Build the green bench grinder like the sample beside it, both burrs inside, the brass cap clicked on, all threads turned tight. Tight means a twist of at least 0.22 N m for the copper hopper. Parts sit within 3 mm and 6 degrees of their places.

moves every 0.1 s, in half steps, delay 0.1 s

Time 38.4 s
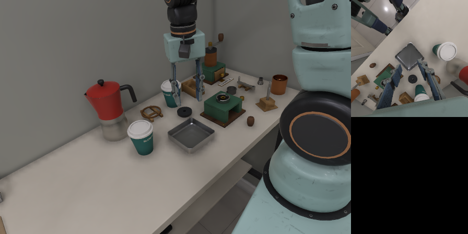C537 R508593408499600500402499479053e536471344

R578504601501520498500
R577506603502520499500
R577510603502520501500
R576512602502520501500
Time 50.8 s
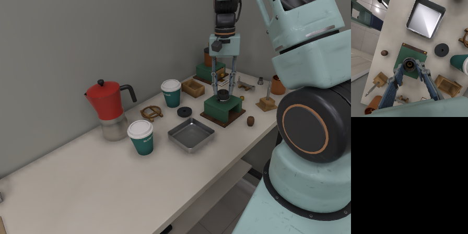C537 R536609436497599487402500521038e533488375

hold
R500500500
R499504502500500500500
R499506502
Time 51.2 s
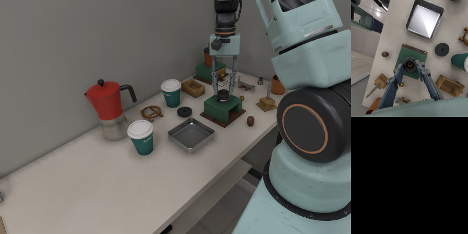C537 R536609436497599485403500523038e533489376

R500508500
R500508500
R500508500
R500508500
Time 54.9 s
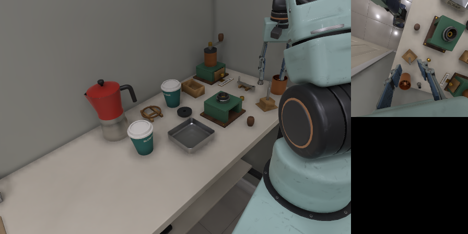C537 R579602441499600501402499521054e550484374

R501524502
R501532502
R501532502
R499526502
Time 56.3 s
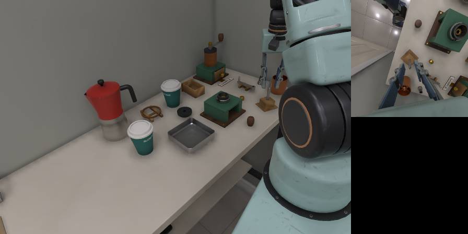C537 R579611442500600501402500521021e550487378

hold
hold
hold
hold
R500470500
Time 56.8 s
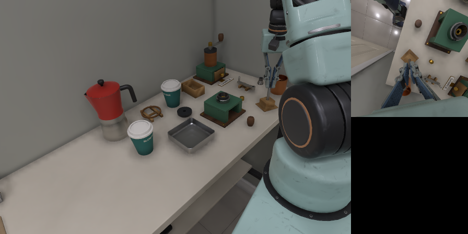C537 R579611442500600501402500521006e550487378

R498438499500498500500
R492414498500494500500
R480404496498486499500
R454402494498468499500
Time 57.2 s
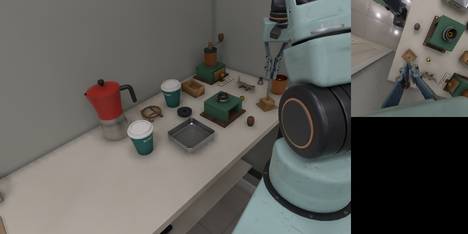C537 R578596442500600501402500518006e549481369

R428410491500448500500
R403428487500436500500
R391454486500434500500
R385484486499434502500
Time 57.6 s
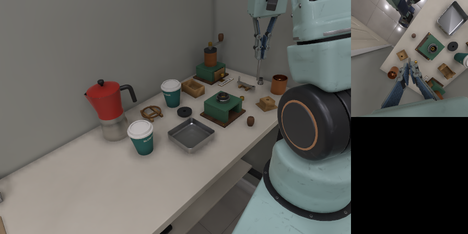C537 R561578439501600501403501478006e546474357

R386508484499434502500
R409534489500446500500
R435550493500460500500
R468552496499478502500
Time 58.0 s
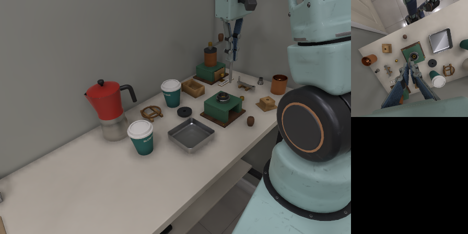C537 R538582436500600501422501437006e542475357

R490544497499492502500
R500526500
hold
hold
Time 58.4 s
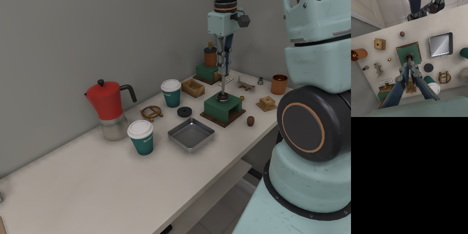C537 R536590436500600501427500432006e542476359

hold
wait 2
R500502500
R502504501
R502508501
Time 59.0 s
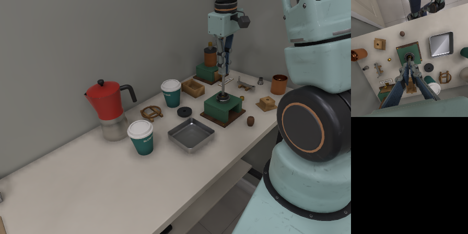C537 R536590436500600501426500432006e542476359

R500510500
R500510500
R500510500
R500512500
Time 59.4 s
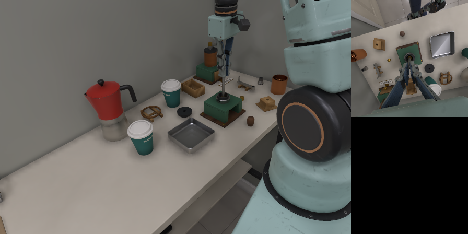C537 R536593436500600501426500432006e541477360

R500512500
R500510500
R500510500
R500510500
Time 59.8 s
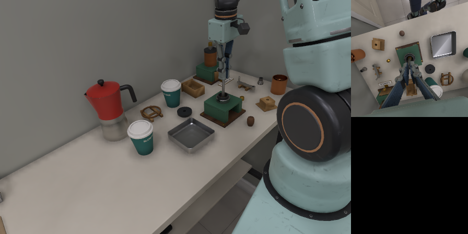C537 R536595436500600501426500432006e541477362

R500510500
R500506500
hold
hold
R500500500
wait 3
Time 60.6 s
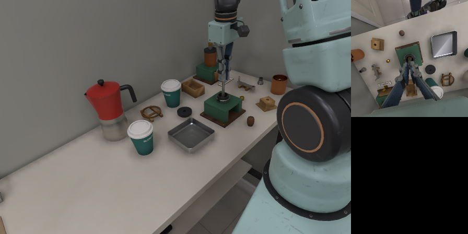C537 R536596436500600501426500432006e541478362

R500500500500500500519
hold
hold
hold
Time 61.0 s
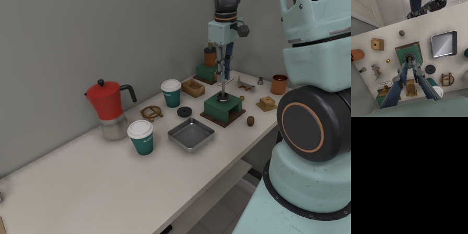C537 R536596436500600501426500432025e541478362

hold
hold
hold
hold
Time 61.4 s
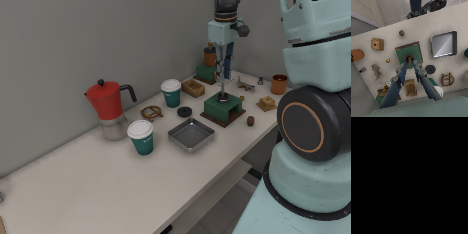C537 R536596436500600501426500432025e541478362

R500478500500500500505
R502454501
R513440512502506501500
R529440528502514501500
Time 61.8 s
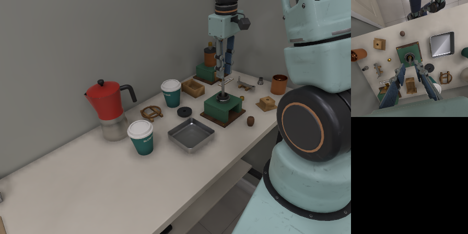C537 R537588437499600502425501434030e542476359

R551450551501524502500
R571464570503536503500
R581492579505544504500
R583518584507548504500
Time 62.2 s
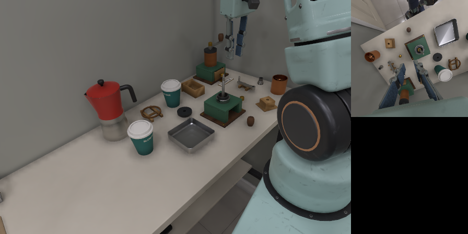C537 R551580451498600504411500454030e545479366

R581538583508550502500
R580550581508550500500
R577558578508550500500
R577564576508552500500
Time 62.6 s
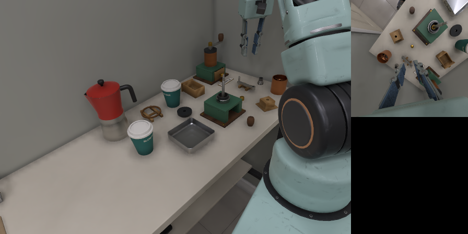C537 R568590469499600509400500491030e549491382

R574570573509550498500
R570574567509546498500
R555576554509536498500
R540576539507524498500
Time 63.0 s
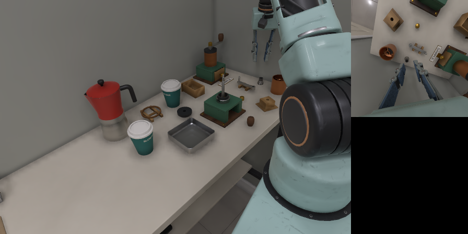C537 R583606483503599514403500524030e553506396

R519564520504514499500
R506548506
R500526500
hold
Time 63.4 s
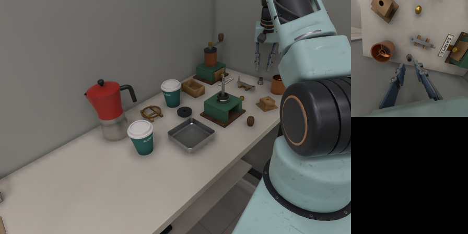C537 R586616486504599515405500530030e555513399

hold
R498500501
hold
hold
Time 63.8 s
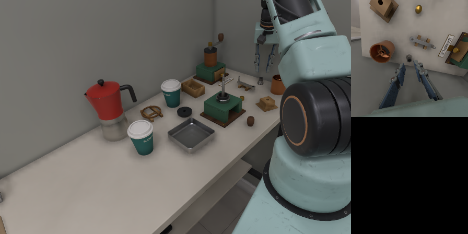C537 R585617486504599515405500530030e555513399

hold
R500514500
R498530499
R496540499
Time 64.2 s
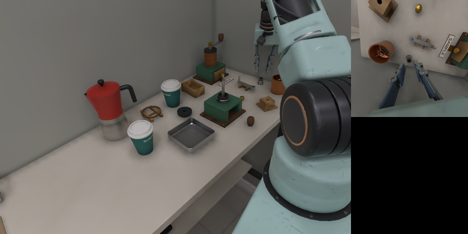C537 R585620486504599515405500530030e555514400

R498540499
R500530500
R500522500
R500512500
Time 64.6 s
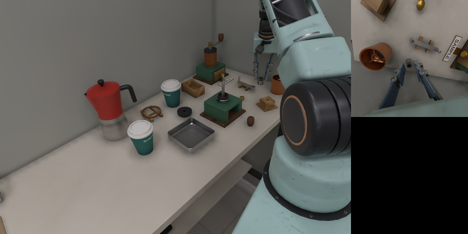C537 R585627486504599515405500530030e555517402

hold
hold
hold
hold
R500500500500500500470
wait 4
